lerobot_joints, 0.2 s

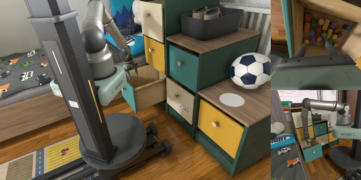R joints -31 71 -22 100 49 17 -91, 512 76 224, 3 -14 -99, 92 -38 8, 67. Torso joints 268. Base. Camera -587 -523 913, 73 40 -55, 41 -91 -12
{"j1.pos": -31.1, "j2.pos": 70.9, "j3.pos": -22.0, "j4.pos": 100.5, "j5.pos": 48.6, "j6.pos": 17.2, "j7.pos": -91.3, "grip.pos": 61, "t1.pos": 267.7, "forward.pos": 0.0, "left.pos": 0.0, "turn_left.pos": 0.0}

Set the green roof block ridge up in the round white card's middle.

{"j1.pos": -25.1, "j2.pos": 76.5, "j3.pos": -17.0, "j4.pos": 94.8, "j5.pos": 51.6, "j6.pos": 15.8, "j7.pos": -89.5, "grip.pos": 61, "t1.pos": 267.7, "forward.pos": 0.0, "left.pos": 0.0, "turn_left.pos": 0.0}
